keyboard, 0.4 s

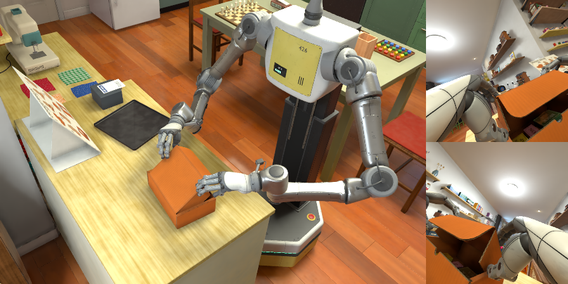R -127 984 1004, -5 59 -81, -36 -76 -54, 51, tips 13 20 134, 25 87 136, 7 87 136, -11 43 71. L 19 962 825, -72 69 7, 69 68 26, 67, tips 12 -9 134, 25 -92 135, 7 -92 135, -11 -93 131. Camera 1096, 3 67 74, 100 -4 0

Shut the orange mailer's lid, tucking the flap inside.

R> s1 z17 thumb 0 -3 -1 L> d11 r9 w9 i6 e2 l13
